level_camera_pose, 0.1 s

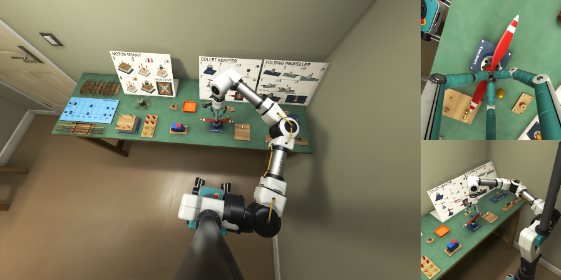R 42 810 471, -1 100 0, 16 0 99, 11, tips 0 -11 198, 11 6 199, -11 7 199. Base. Camera 942, 0 93 36, 100 0 0
R511703368499600500516500599011t500500500i500500500m500500500 B500500500

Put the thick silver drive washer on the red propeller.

R510703367500600501516499599001t500508497i488493495m511493496
